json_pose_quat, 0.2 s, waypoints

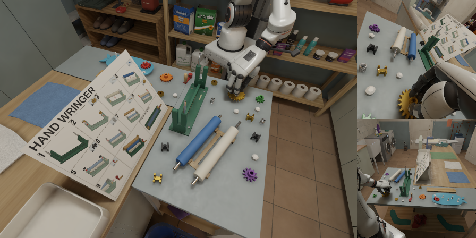R 391 284 45, 1 1 -100, 98 -22 0, 11, tips 21 50 177, 34 82 179, 9 82 178, -14 57 86, -30 57 78. Base. Camera 984 503 593, -40 -43 -81, -73 68 0
{"arm": {"position": [0.391, 0.284, 0.045], "rotation": [0.003, -0.781, -0.625, -0.005], "gripper": 0.011, "thumb": [0.021, 0.050, 0.177], "index": [0.034, 0.082, 0.179], "middle": [0.009, 0.082, 0.178], "ring": [-0.014, 0.057, 0.086], "little": [-0.030, 0.057, 0.078]}, "base": [0.000, 0.000, 0.000]}

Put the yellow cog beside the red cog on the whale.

{"arm": {"position": [0.399, 0.248, 0.123], "gripper": 0.000, "thumb": [0.023, 0.068, 0.171], "index": [0.032, 0.072, 0.176], "middle": [0.009, 0.076, 0.175], "ring": [-0.015, 0.059, 0.080], "little": [-0.030, 0.059, 0.073]}, "base": [0.000, 0.000, 0.001]}
